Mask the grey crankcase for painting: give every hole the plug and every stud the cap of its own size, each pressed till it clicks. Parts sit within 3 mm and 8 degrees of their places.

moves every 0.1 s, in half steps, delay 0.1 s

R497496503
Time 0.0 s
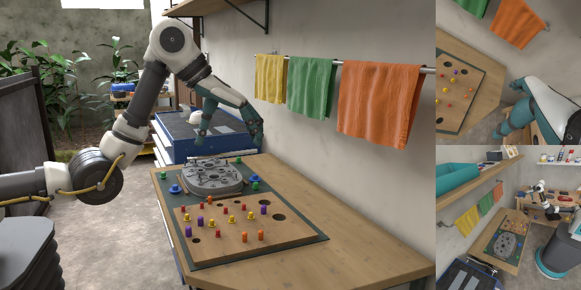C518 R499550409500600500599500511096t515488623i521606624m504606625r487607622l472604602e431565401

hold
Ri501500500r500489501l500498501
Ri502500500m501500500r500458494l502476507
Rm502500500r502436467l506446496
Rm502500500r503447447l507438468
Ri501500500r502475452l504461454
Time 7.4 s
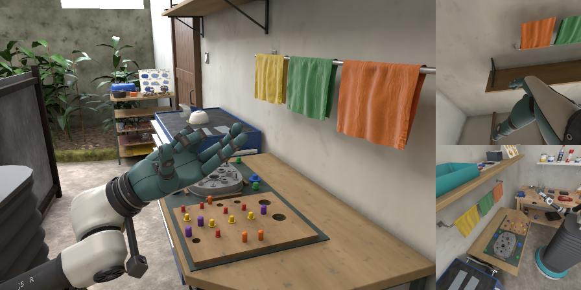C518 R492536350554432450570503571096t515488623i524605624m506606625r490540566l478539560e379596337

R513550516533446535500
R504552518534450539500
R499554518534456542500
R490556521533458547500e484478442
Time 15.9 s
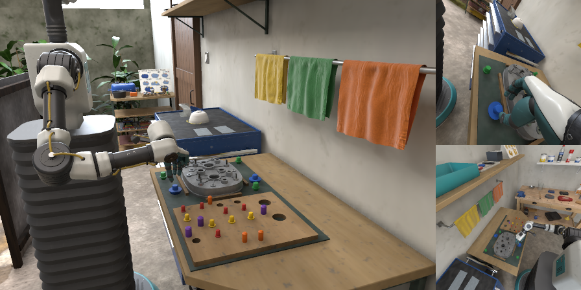C518 R453617519502600507524493597035t515521624i524572626m506571625r490540566l478539560e385578451

Rt501514497i499493499m500492498r500501498l501500498
Rt500504499i500498499m500498499r500501500l500500499
Rt500499501i500501500m500502501
Rr500500501l500500501
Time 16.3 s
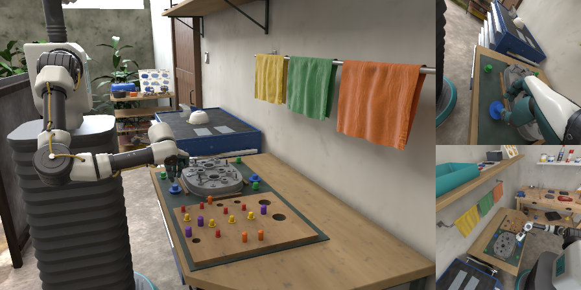C518 R454618519502600507524493597021t516530623i523566625m506565624r490540565l479539559e385578452

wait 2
R500496503
hold
R501496504
hold
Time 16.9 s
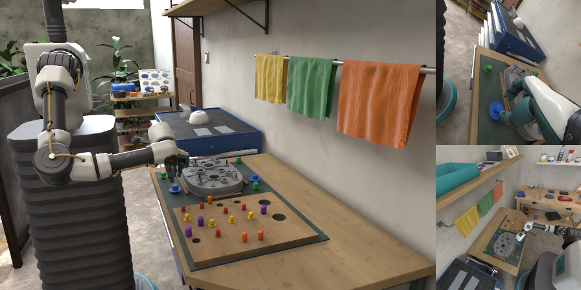C518 R454618519502600507524493597030t515524625i523569625m506570626r490540566l478539560e385578452

hold
hold
R499510501
R500524500
R500530500
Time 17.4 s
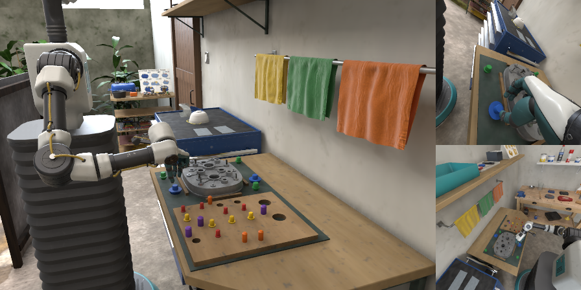C518 R454619519502600507524493597030t515524625i523569625m506570626r490540566l478539560e385579452

R500530500
R500522503
R500516503t500507500i500495500m500495500
R500508503
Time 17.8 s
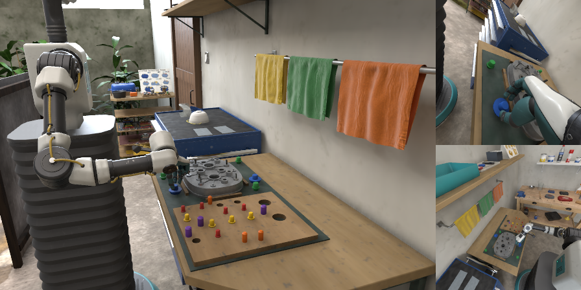C518 R454625519502600507524493597030t515524625i523569625m506570626r490540566l478539560e383582455

R499506501i500495500m500494500
Rt500505500i500495500m500494500
Rt500505500i500495500m500494500
Rt500503500i500495500m500499500
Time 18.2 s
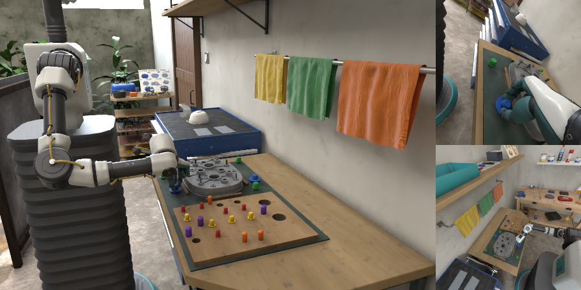C518 R454627519502600507524493597018t515531625i524564626m506564626r490540566l478539560e382582456

Rt500504498i500498499m500498498
R501498501t501508497i499497498m500496497r500500498l501500498
R501488501t501513496i499495498m500493497r500500497
R500474503m500494498l501500497
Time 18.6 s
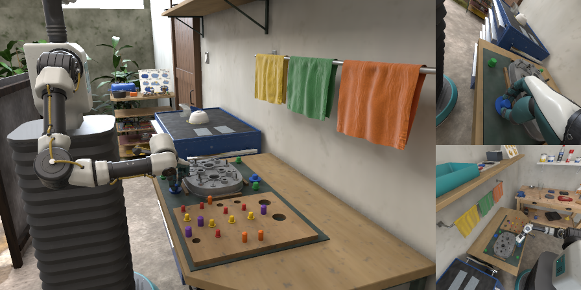C518 R454627519502600507524493597016t515531624i524562625m506562625r490540566l479539559e382582456

R504456504t501511497r500500497l501500497
R514442506r500500497
R537432511l501500498
R561432518r500500497l500500498
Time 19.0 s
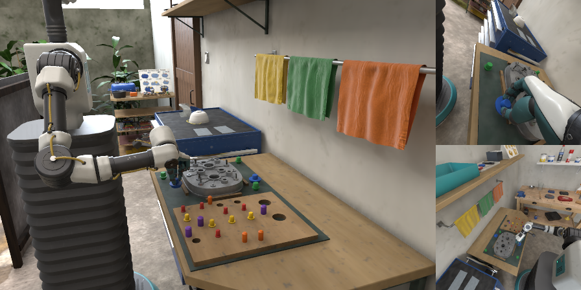C518 R456617520502600507524493597015t515532624i524562625m506562625r490540562l479539555e388579454

R582446525
R593462528r500501497l500500498
R595478527
R588488522
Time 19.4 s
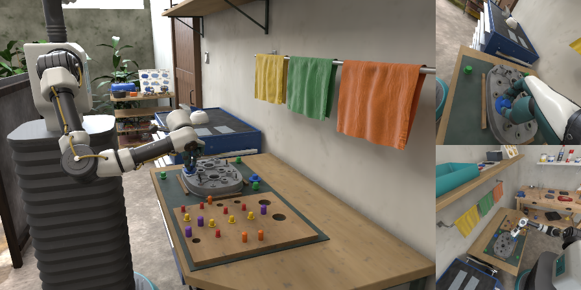C518 R471608524502600507524493597015t515532624i524562625m506562625r490540559l479539554e401583464

R572498518500500500500r500501498l500501499
R555500515
R537502511
R521502510
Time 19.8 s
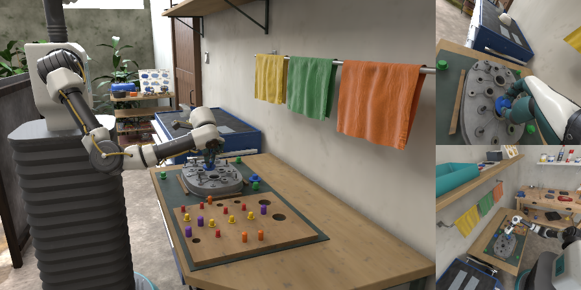C518 R487608527501600507523493597015t515532624i524562625m506562625r490541557l479540552e413583477

R509502506r499501499l500501499
R501502501
R497502500
hold
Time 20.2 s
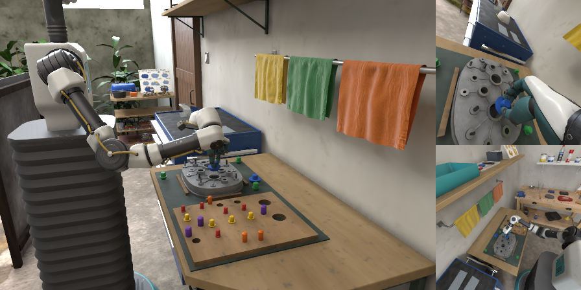C518 R490609528501600507523493597015t515532624i524562625m506562625r490542556l478541551e416583480

hold
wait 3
R496496501
hold
hold
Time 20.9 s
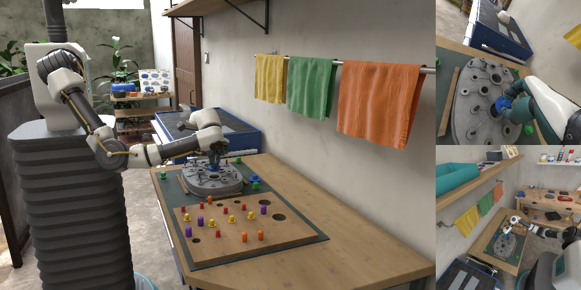C518 R490609528501600507524493597015t515532624i524562625m506562625r489542556l478541551e415583480

hold
R499510499
R499524496
R497526497
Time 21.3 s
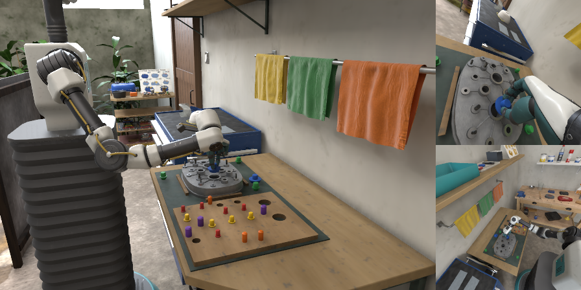C518 R490611528501600507524493597015t515532624i524562625m506562625r489542556l478541551e415583480

R497520500
R499516501
R499514501
R497510500
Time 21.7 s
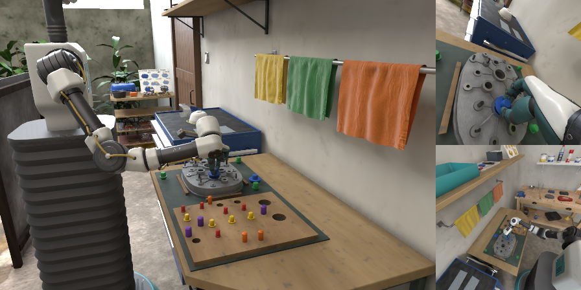C518 R490616528501600507523493597015t515532624i524562625m506562625r489542556l478541551e414584480

R496508501
hold
hold
hold
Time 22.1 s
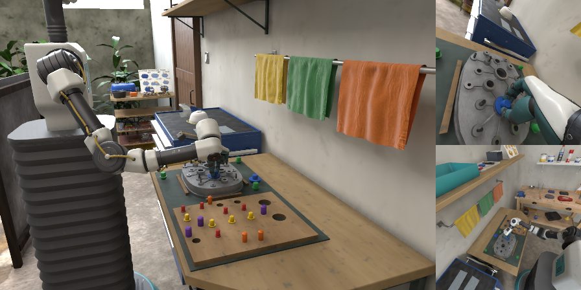C518 R490618527501600507524493597015t515532624i524562625m506562625r489542556l478541551e413584480

R499504501t501516495i499493498m500494498r500501500l500501500
R499512501t501517494i499492497m500493497
R497520500i498491497
R497530500
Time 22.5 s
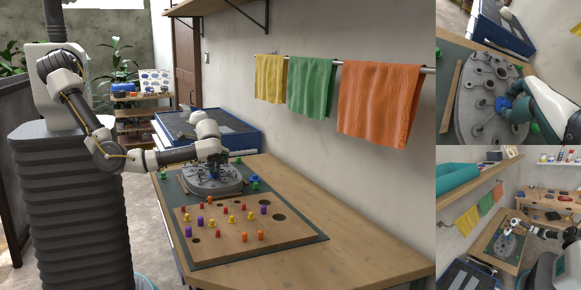C518 R490618527502600507523492597014t515532624i524561625m506561625r490543556l478542551e413584480

R497536500t501517495i498492498m499492497
R497542500
hold
hold
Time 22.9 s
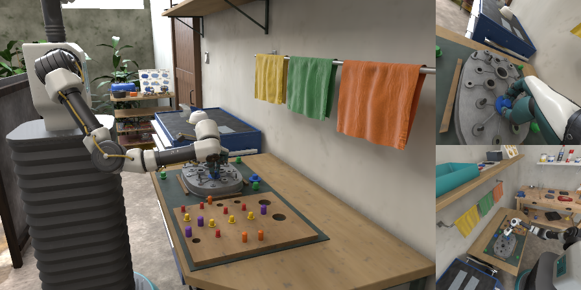C518 R489618527503600507523493597014t515533623i523562626m505562625r490543556l478542551e413584481

R499526501t501514496i499492497
R497510503t501511497i499494498m501494498
R499498504t501508498i500495498m501495498
R499488504t501507499i500496499m501496499
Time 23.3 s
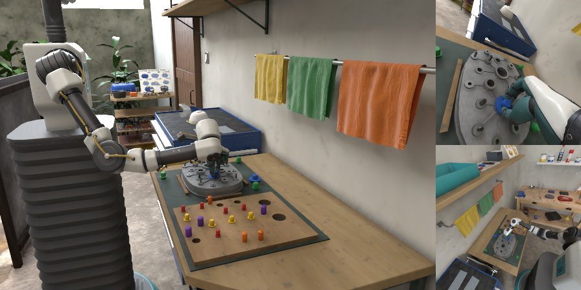C518 R490618527502600506523494597014t515533624i523562625m506562625r490543556l478542551e414584481

R497486503t500506499i500497499m500497499l501499501
Rt500506499i499498500r500499501
Rt500505499r500499502l501499502
R497490503i499498500m500498499r500499503l501499502
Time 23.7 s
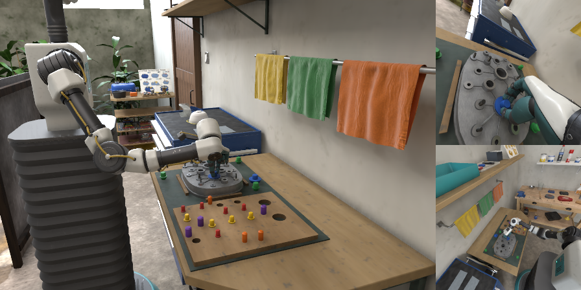C518 R490617527501600507524493597016t515531625i524562625m506562626r490543557l478541552e413584480

Rl501499502
Rr500499502l501499502
Rt500504499i500499499l500500501
Rt500501500i500499500m500499500r500500499l500501500
R497490503t500499500i500501500m500501500l500501499
R497484503500508500500t500497500i500503500m500503500
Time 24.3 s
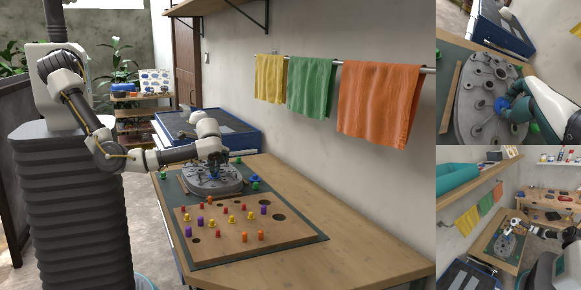C518 R490617528501600507524493597017t515530625i524562625m506562626r490541560l478540554e413584480

R501478501500516500500t500495500i500506500m500506500
R517472506500520500500t500493500i500507500m500507500r500500502l500500502
R537470514500518500500t500495500r500500503
R561478524500516500500r500500504l501498503
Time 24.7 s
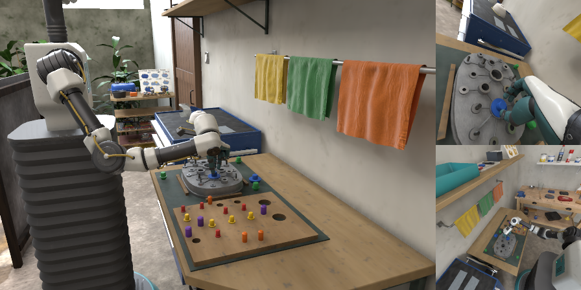C518 R492612528502600507534493594029t515524625i524569626m506568626r490542560l478541554e415583481

R581492529500514500500t500500499l501498503
R592502532499512499500r500500502l501499503
R591510531499512499500r500500502
R586516529499516499500l500500502
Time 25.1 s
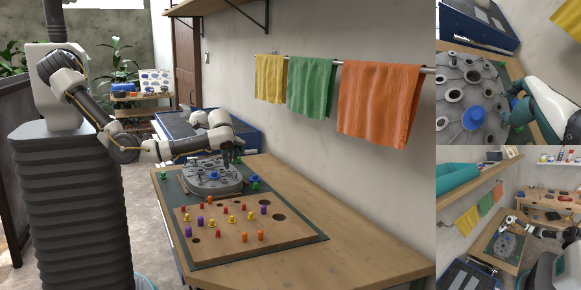C518 R507611533502600507542493591032t515523624i524570626m506570626r490542563l479539558e425579489

R576516525499520499500
R559516520499518499500r500499501
R545514517500516497500
R531512511500518497500r500499501
